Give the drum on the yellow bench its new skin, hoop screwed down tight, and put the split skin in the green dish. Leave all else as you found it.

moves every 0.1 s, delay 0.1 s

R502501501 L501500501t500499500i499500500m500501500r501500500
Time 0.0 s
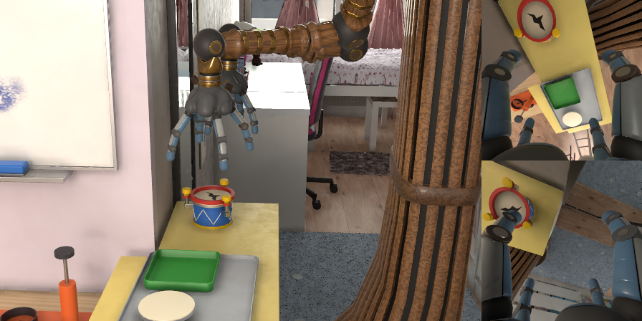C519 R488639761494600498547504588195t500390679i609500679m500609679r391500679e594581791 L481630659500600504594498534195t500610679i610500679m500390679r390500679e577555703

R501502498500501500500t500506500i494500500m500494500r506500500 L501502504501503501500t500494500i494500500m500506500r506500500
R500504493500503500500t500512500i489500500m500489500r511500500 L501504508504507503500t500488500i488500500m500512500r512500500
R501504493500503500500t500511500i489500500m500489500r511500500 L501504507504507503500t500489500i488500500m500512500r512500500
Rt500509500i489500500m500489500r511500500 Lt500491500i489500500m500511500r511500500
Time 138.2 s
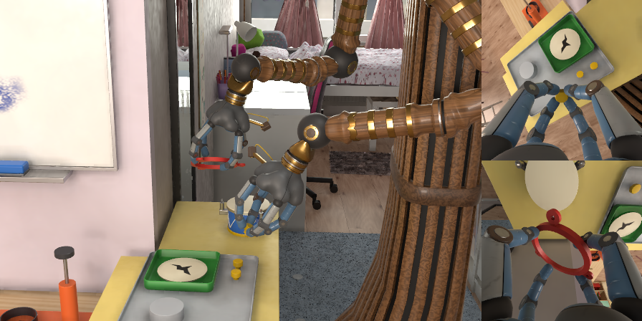C519 R480648690470595504429480433117t500429679i543500675m492565678r459500674e581593756 L507659603449586505493490599020t500520677i520500677m500480677r480500677e638567575

R494504483507503498500
R494506483508502497500
R493508481509502497500e508496400
R492508479509503497500e500489408
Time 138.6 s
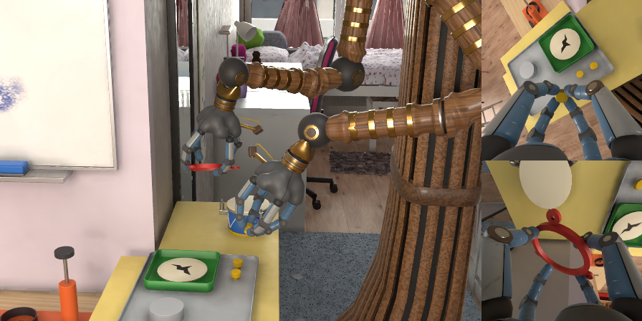C519 R476649684476596515425492434117t500429679i543500675m492565678r459500674e583594727 L507659603449586505493490599020t500520677i519500677m500480677r480500677e638567575

R489508479509503498500e490484418
R487515478510503497500e482479424
R486523479510503497500e476476431
R487528483506501499500e477478449
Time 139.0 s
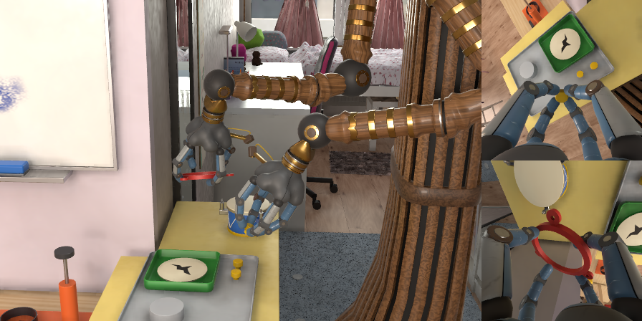C519 R471655676483594530422506438117t500429679i543500675m492565678r459500674e577588700 L507659603449586505493490599020t500520677i519500677m500480677r480500677e638567575

R489532488i500499500e481483467
R492535494e482487476
R494536496
R495536496
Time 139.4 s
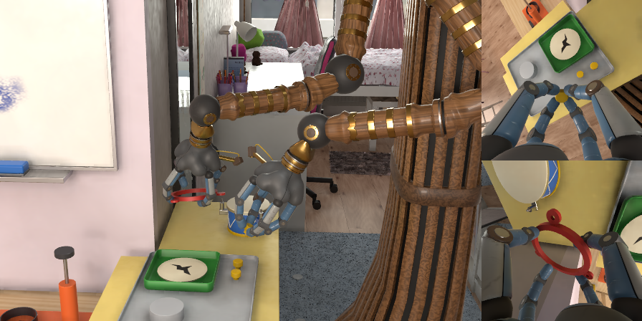C519 R466669672484593534422509439117t500429679i544500675m492565678r459500674e571584694 L507659603449586505493490599020t500520677i519500677m500480677r480500677e638567575

R497536496
R499532497
R501527498
R502521498
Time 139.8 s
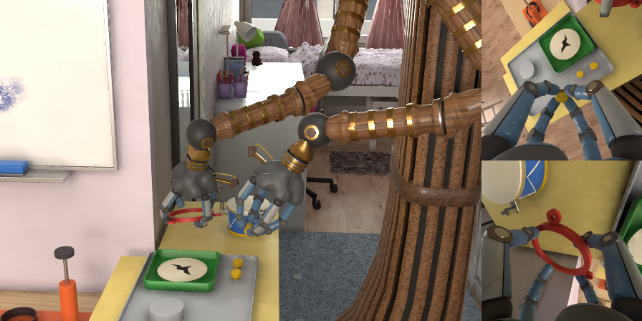C519 R464684671484593534422509438117t500429679i544500675m492565678r459500674e564582692 L507659603449586505493490599020t500520677i519500677m500480677r480500677e638567575

R503516500
R503514501
R503512500
R502506500
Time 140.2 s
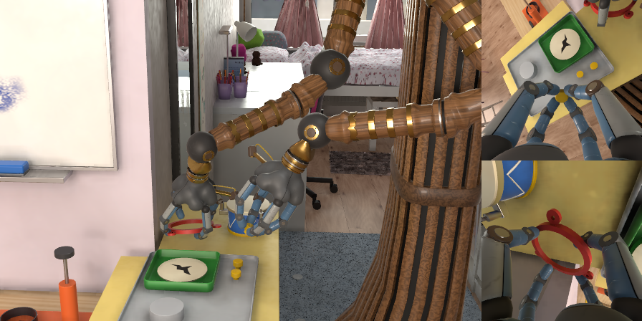C519 R464691671483593533422508438117t500429679i544500675m492565678r459500674e561581691 L507659603449586505493490599020t500520677i519500677m500480677r480500677e638567575

R502501501
R503500501
hold
hold
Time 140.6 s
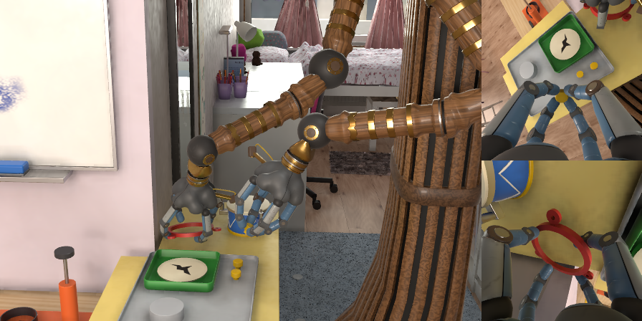C519 R464692671483593533422508438117t500429679i544500675m492565678r459500674e561581691 L507659603449586505493490599020t500520677i519500677m500480677r480500677e638567575

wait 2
L503501502
L503502503
hold
L502501502
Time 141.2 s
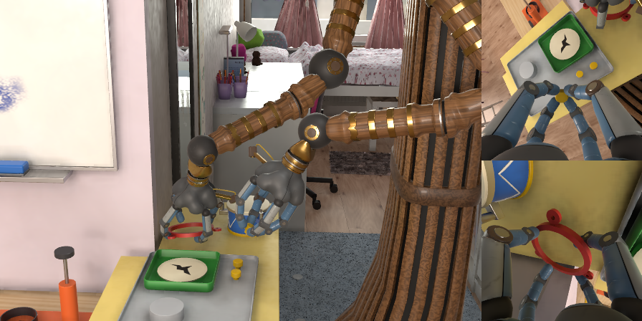C519 R464692671483593533422508438117t500429679i544500675m492565678r459500674e561581691 L507660603449586505493490599020t500520677i519500677m500480677r480500677e638567575

Ri499500500m502469493
hold
R503502501 Li478497487
R503505500
R503507500
R503506500
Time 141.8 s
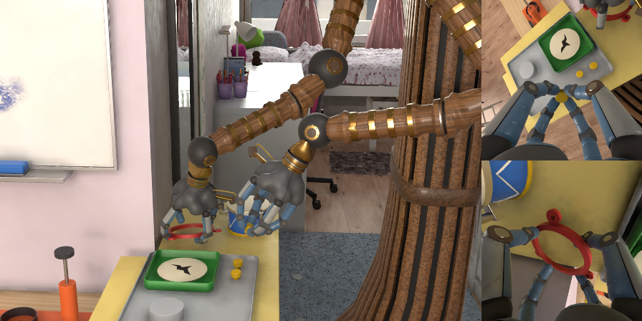C519 R464693670483593533422508438117t500429679i544500676m493565678r459500674e560580691 L507660603449586505493490599020t500519677i520500677m500480677r480500677e638567575

R504504501
R503502502t500522496i499500500m501471493
R503502502499500499500t500511499m500486498
R503501502497500499500t500499500i500500499m500500501
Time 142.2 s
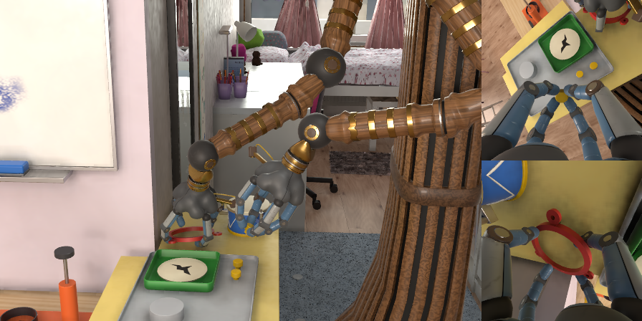C519 R464695670483593533422508438117t500428679i545500676m493565678r459500674e559580691 L507660603449586505493490599020t500519677i520500677m500480677r480500677e638567575

R503501503495501498500i501500500m500501500r499500500
R503502504493501496500t500498500i502500500m500502500r498500500
R502502504491500495500t500497500i502500500m501502500r497500500e491494493
R502502505491500495500t500496500i503500500m501503500r496500500e492494493
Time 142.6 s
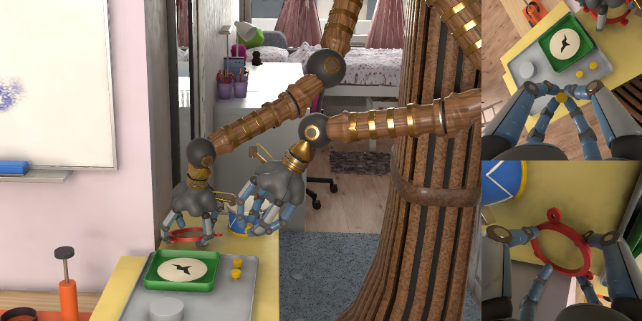C519 R464696671487596525422506438120t500427679i547500676m492567679r458500674e560581692 L507660603449586505493490599020t500519677i520500677m500480677r480500677e638567575

R502501504491500496500t500492500i517500502m503508500r482500503e491494495
R502501504491500496500t500487500i534501502m505513500r470500504e490494497
R502502504491500495500t500484500i542501501m505517500r463500504e488494496
R502502505491501495500t500485500i537500499m504516500r469500502
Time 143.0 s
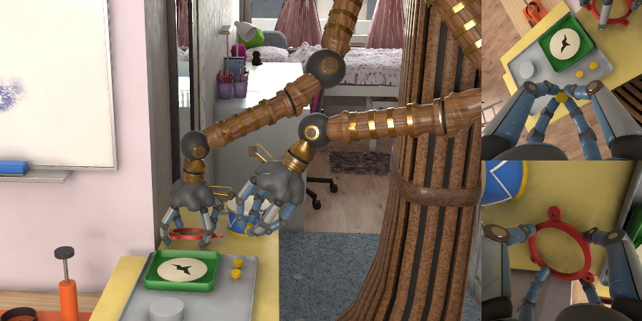C519 R465697671494599512423503437141t500416679i570500679m497577679r437500678e559581694 L507660603449586505493490599020t500519677i520500677m500480677r480500677e638567575

R501501504492501496500t500492500i517500499m502509500
R502501504493500497500t500499500i501500500
R502501502495500498500t500503500i494500501m501501500r497500500
Rt500504500
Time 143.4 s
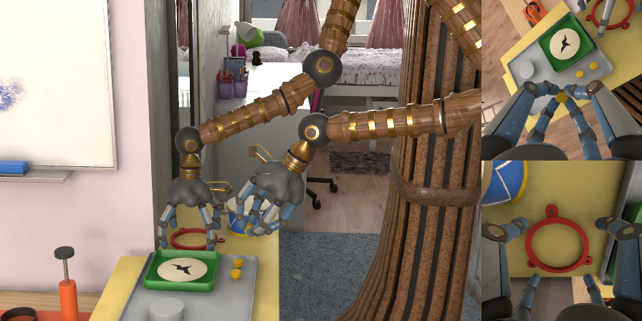C519 R465697672499600501422500437162t500406679i593500678m499588679r413500679e557581695 L507660603449586505493490599020t500519677i520500677m500480677r480500677e638567575

Rt500504500
hold
Rt500502500
hold
Li478498486m500523485r523498486
hold
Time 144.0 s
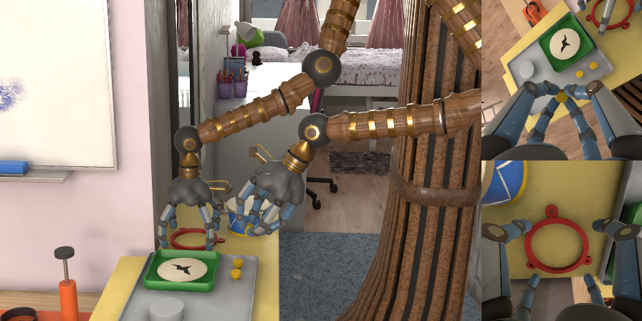C519 R465697672500600500422500437158t500411679i589500679m500588679r412500679e557581695 L507660603449586505493490599020t500519677i520500677m500480677r480500677e638567575

hold
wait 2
R503500501
hold
hold
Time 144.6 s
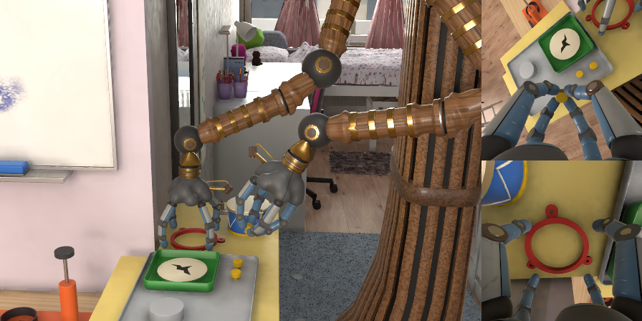C519 R465697672500600501422500437158t500411679i589500679m500588679r412500679e557581695 L507660603449586505493490599020t500519677i520500677m500480677r480500677e638567575

R503501502i499500500
R504500503500497499500t500501500i498500500m500499500r501500500
R506500504499494499500t500504500i493500501m500494500r506500500
R506502505499493500500t500502500i497500500m500498500r502500500
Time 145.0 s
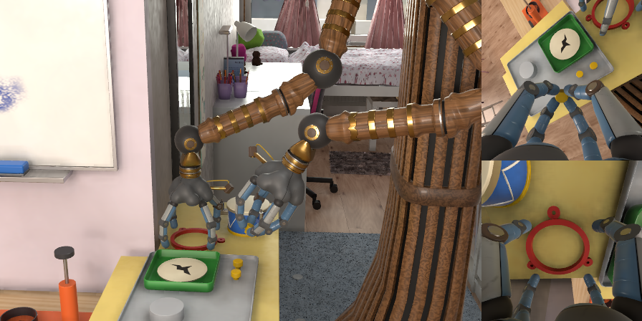C519 R466697673500600500425500434155t500412679i587500679m500587679r413500679e558582696 L507660603449586505493490599020t500519677i520500677m500480677r480500677e638567575

R506504505500494500500t500502500i496500500m500497500r503500500
R504506503t500505500i492500500m500493500r507500500
R503507501t500499500i499500500m500499500r501500500
R502507501t500499500i503500500m500502500r498500500
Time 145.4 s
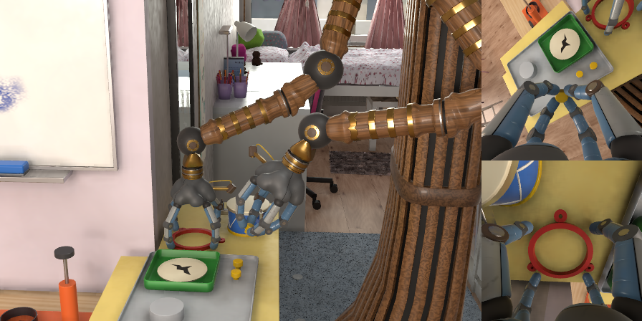C519 R467700674500600500429500430146t500416679i580500679m500581679r419500679e558582697 L507660603449586505493490599020t500519677i520500677m500480677r480500677e638567575

R502506501t500498500
Rt500503500i497500500m500497500r503500500
R503505502t500509500i495500500m500491500r505501500
Rt500513500m500489500
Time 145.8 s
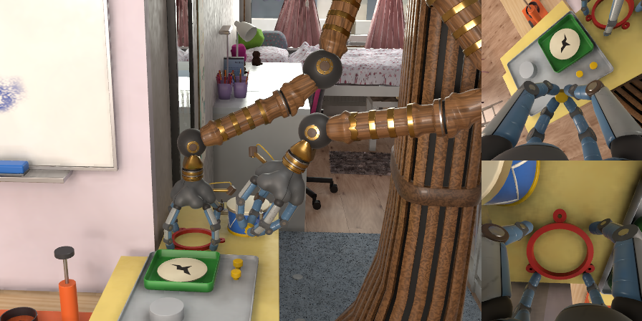C519 R467700674500600500429500430144t500417679i583499679m500581679r417499679e558582697 L507660603449586505493490599020t500519677i520500677m500480677r480500677e638567575

Rm500495500
Rt500496500i494501500m500495500r506501500
Rm500499500
hold
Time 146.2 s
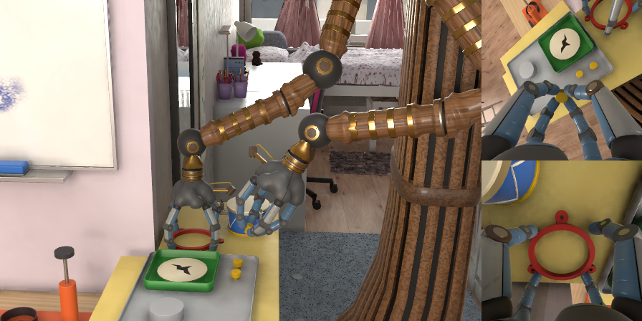C519 R466700674500600500429500430137t500421679i580499678m500577679r420500678e558582697 L507660603449586505493490599020t500519677i520500677m500480677r480500677e638567575

Ri494501501r506500501
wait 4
Rr505500500
Rt500502499i498500500m500499500r501500500
Rt500506499i493500500m500493500r506500500
Rt500509500i488500500m500488500r511500500
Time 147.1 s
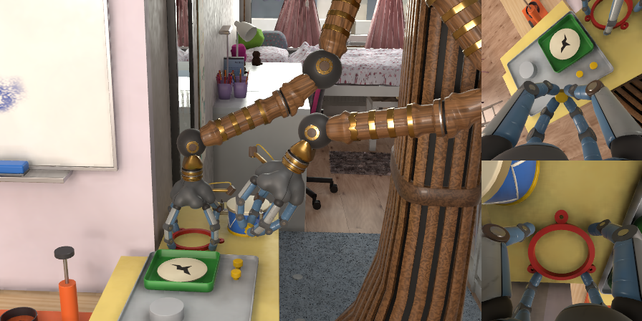C519 R467700674500600500429500430137t500421678i580500678m500577679r421500678e558582697 L507660603449586505493490599020t500519677i520500677m500480677r480500677e638567575

Rt500509500i486500500m500487500r513500500
Rt500509500i487500500m500487499r514500500
Rt500509500m500487499
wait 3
R504500502
R504496502
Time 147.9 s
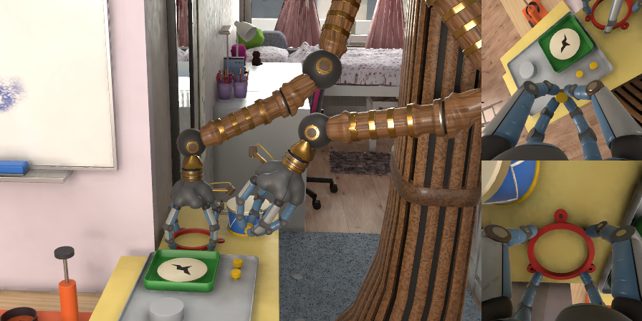C519 R467700674500600500429500430130t500424679i574500678m500574679r424500679e558582698 L507660603449586505493490599020t500519677i520500677m500480677r480500677e638567575

R502491501
R502487501m498487500
R502482501
R502476501
